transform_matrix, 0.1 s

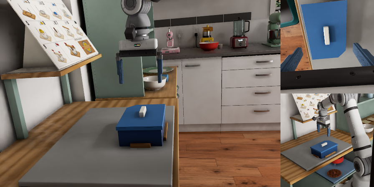R 572 -219 199, 3 0 -100, 99 -11 3, 110. Camera 536 536 366, 5 -96 -27, -100 -3 -8
matrix: 0.110 0.994 0.027 0.572 0.994 -0.111 0.003 -0.219 0.006 0.026 -1.000 0.199; gripper: 0.110

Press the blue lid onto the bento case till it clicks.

done
